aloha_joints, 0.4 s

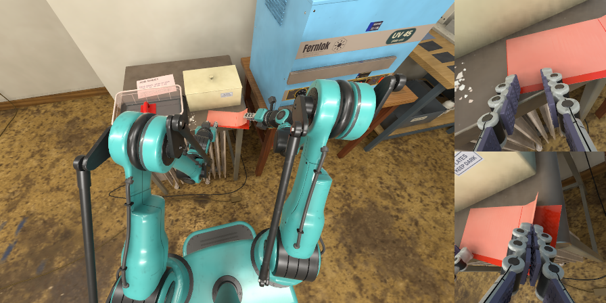R joints 21 36 157 41 57 -2, 621 -250 42, 70 33 -63, -24 -73 -64, 0. L joints -24 43 163 -8 35 9, 631 -72 20, 78 -27 -56, -33 -94 0, 28. Torso joints 94. Camera 38 -17 765, 49 -11 -86, -22 -97 0
[-0.424, 0.758, 2.844, -0.132, 0.602, 0.159, 0.24, 0.360, 0.635, 2.735, 0.718, 1.001, -0.037, 0.00, 0.094]

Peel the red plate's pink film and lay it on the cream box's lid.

[-0.423, 0.763, 2.837, -0.126, 0.625, 0.152, 0.24, 0.340, 0.628, 2.727, 0.913, 0.988, -0.018, 0.00, 0.094]
